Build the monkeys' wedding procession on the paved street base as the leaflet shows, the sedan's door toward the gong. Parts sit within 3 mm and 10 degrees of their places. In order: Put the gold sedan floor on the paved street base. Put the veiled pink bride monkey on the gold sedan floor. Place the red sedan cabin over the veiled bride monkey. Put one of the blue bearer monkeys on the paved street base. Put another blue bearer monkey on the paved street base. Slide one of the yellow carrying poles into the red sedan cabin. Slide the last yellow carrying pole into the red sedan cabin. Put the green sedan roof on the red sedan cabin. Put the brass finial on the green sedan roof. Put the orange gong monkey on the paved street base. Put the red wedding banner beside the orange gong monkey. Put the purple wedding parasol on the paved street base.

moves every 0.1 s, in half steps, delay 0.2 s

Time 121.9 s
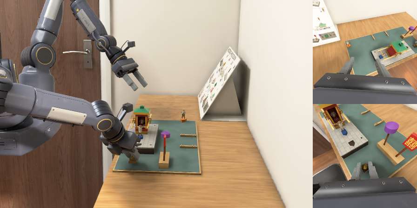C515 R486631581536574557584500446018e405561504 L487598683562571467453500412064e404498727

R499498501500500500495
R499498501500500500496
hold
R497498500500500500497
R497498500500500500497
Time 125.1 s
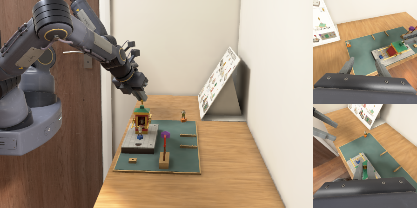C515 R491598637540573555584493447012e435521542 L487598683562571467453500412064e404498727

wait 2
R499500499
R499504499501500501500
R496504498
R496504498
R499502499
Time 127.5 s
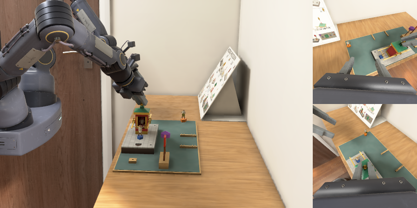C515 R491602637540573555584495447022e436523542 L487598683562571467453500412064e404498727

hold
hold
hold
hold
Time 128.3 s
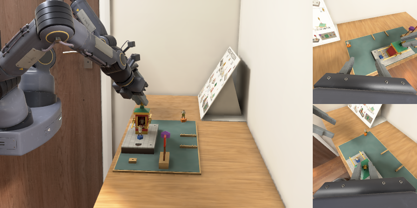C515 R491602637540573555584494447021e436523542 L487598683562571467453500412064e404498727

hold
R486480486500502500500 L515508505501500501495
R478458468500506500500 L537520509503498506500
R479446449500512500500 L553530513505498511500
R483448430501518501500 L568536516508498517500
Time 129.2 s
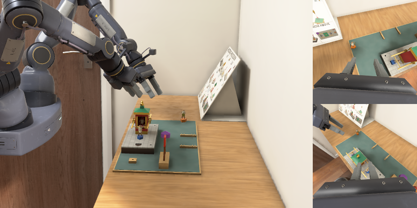C515 R486590615549573548573496432021e414511533 L507609687551582474455499411054e425508728

R500498387503532500500 L568540516511498517495
R498500388503532500500 L559538513508498514500
R498502388503532500500 L546534508505498509500
R498504391503530500500 L532528505503498503500
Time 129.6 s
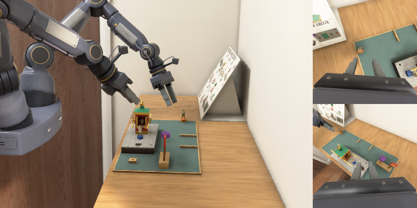C515 R486590590559572536554498416021e397506530 L522618691538590481456500410044e440520726

R497506392503526500500 L517516500
R497508395501524499500 L506504500
R496510409500520500500 L500498500500500500497
R496508429500514500500
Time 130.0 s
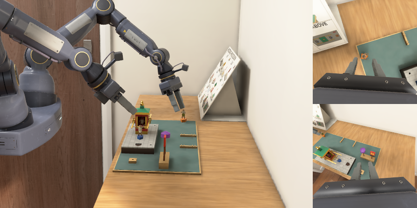C515 R486592567566571525536499407021e386507527 L527623691537591482457500410044e445525725

R498506458500508500500
R497502486
hold
hold
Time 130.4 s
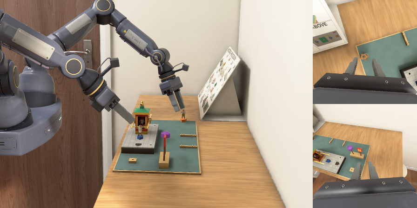C515 R485593557567571520529500404021e383510524 L527623691537591482457500410041e445525725

hold
hold
L503512500
L509526497500502500500
L511530495
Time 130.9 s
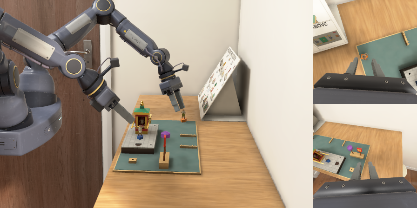C515 R485593557567571520529500404021e383510525 L527623691537591482457500410041e445526725

L510528496
L507522496501500499500
L507518496
L506516497
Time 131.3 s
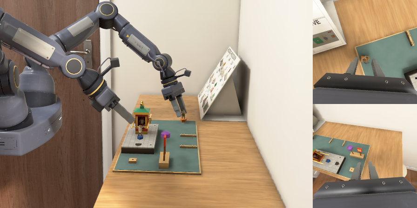C515 R486593557567571520529500404021e383510525 L530630690536591482456500410041e449530724

L504512499
hold
L499500499
L497498500500500500497
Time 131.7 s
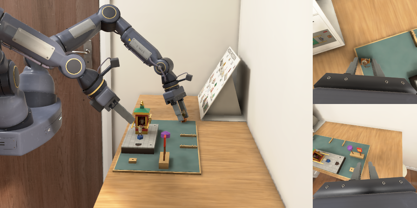C515 R485593557567571520529500404021e383509525 L531633689537591482456500410041e451533723

hold
hold
hold
L499500501500500500497
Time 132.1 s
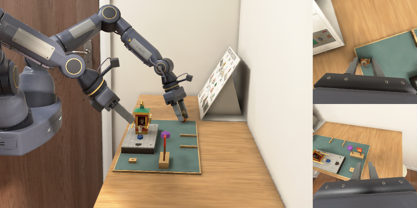C515 R485593557567571520529500404021e383510525 L531633689537591482456500410038e451532723

hold
L499498501500500500497
hold
L499498499500500500497
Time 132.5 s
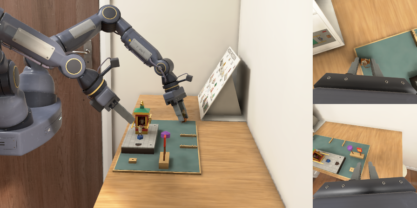C515 R485593557567571520529500404021e383510525 L531633689537591482456500410032e451533723

hold
L497500500500500500497
L499498501
L499498501500500500496
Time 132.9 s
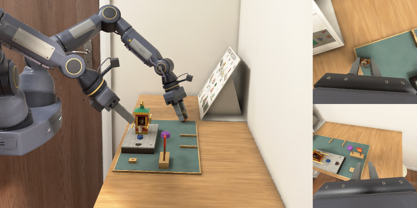C515 R485593557567571520529500404021e383510525 L531633689537591483456500410026e451533723

hold
hold
L497476500
L497450500500500500497e486472497
L499424501500498500500e479458495
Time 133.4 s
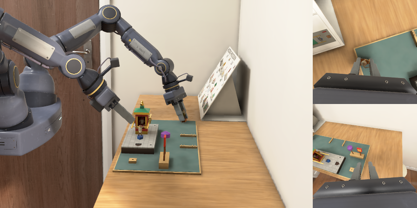C515 R485593557567571520529500404021e383510525 L531633689536592483456500410025e450532723

L499406501500496500497e472452494
L497400497500494500500
L492400486500492500500
L477422456500492500500
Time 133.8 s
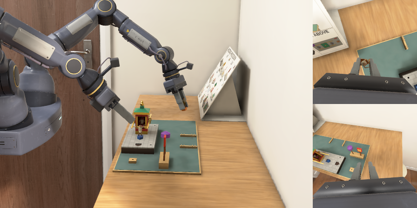C515 R485593557567571520529500404021e383509525 L531615689537591483458500409025e444521722

L462448426500492500500
L457472411500490500500
L454484406500490500500
L454494408500490500500
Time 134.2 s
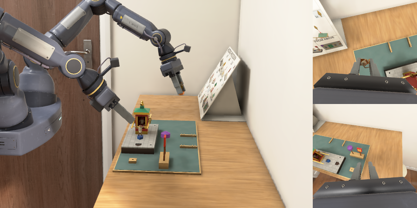C515 R485593557567571520529500404021e383509525 L525600678538591486464501407025e439511714

L454496408500490500500
L453496404500490500500
L453498404499490501500e494478431
L454500408499488501500e494482431
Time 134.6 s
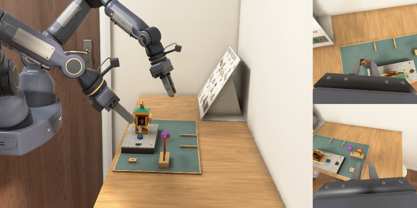C515 R485593557567571520529500404021e383509525 L515599657539591489471501404025e438505701

L451500408500488500500
L453500407500490500500
L453498404499490499500
L451502406500490500500
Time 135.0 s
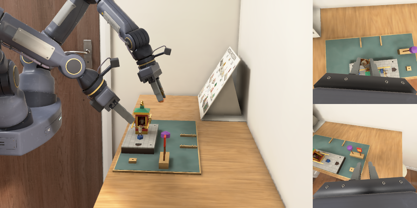C515 R485593557567571520529500404021e383509525 L505599636540592492479500402025e436502686

L453506407500490500500
L454514411500492500500
L455526416497492500500
L467552437497492500500
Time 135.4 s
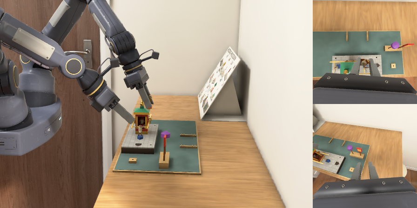C515 R485593556567571520529500404021e383509525 L495600615540591495487501401025e435503670

L481576466500492500500
L490578487
L494572497499498499500e509532455
L497558503499498499500e506526463
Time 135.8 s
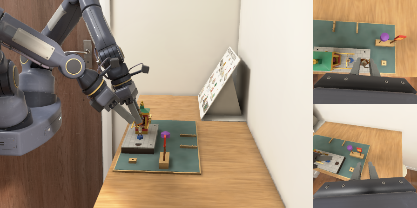C515 R485593556567571520529500404021e383509525 L489614603540591497493500400025e437510656

L499540501e508520476
L500520503e506512489
L500508503e502506496
Le501502499
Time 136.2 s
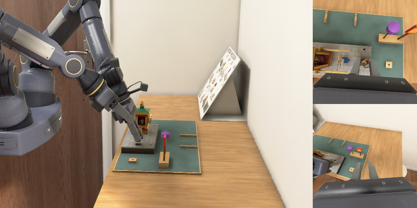C515 R485593556567571520529500404021e383509525 L489625603541591498494500400025e438514650

hold
hold
hold
hold
